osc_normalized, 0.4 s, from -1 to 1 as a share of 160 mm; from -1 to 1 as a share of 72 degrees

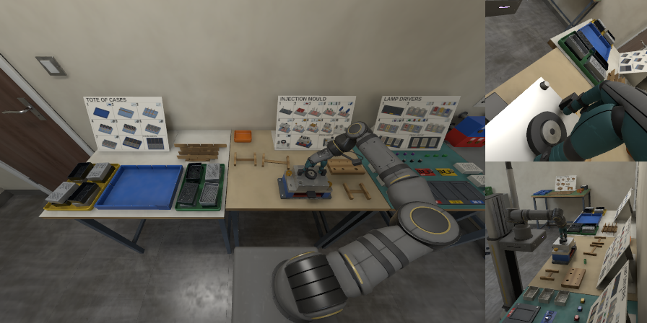R 448 -136 140, 0 0 -100, 0 100 0, 39, tips 14 5 107, 14 76 107, 5 36 63. Base. Head 0 48. Camera 19 158 675, 67 0 -74, 0 -100 0

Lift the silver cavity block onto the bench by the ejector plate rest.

[-0.001, 0.004, 0.055, 0.000, 0.000, 0.000, -1.00, 0.003, -0.001, -0.006, 0.000, 0.000, 0.000, 0.000, 0.000, 0.000, 0.000, 0.000, 0.000, 0.000, 0.000]
